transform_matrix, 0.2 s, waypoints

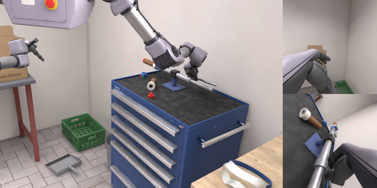R 557 -538 91, 37 -32 -87, 73 68 6, 12, tips 9 25 124, 21 51 122, 5 54 122, -11 55 121, -30 56 109. L 359 317 196, 71 -20 -67, -55 -75 -36, 96, tips 15 12 123, 26 -105 124, 5 -106 125, -16 -106 122, -40 -102 103. Base. Camera -980 -574 638, 89 19 -40, 23 -97 5
right matrix: -0.567 0.734 0.374 0.557 0.662 0.676 -0.323 -0.538 -0.490 0.065 -0.869 0.091; gripper: 0.012; thumb: 0.009 0.025 0.124; index: 0.021 0.051 0.122; middle: 0.005 0.054 0.122; ring: -0.011 0.055 0.121; little: -0.030 0.056 0.109
left matrix: 0.439 -0.549 0.712 0.359 -0.626 -0.755 -0.196 0.317 0.645 -0.359 -0.675 0.196; gripper: 0.096; thumb: 0.015 0.012 0.123; index: 0.026 -0.105 0.124; middle: 0.005 -0.106 0.125; ring: -0.016 -0.106 0.122; little: -0.040 -0.102 0.103
base: 0.000 0.000 0.000

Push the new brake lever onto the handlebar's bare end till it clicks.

right matrix: -0.567 0.734 0.375 0.564 0.662 0.677 -0.323 -0.533 -0.490 0.065 -0.869 0.097; gripper: 0.000; thumb: 0.023 0.082 0.091; index: 0.020 0.032 0.112; middle: 0.005 0.046 0.119
left matrix: 0.438 -0.548 0.713 0.361 -0.626 -0.755 -0.195 0.318 0.645 -0.361 -0.673 0.196
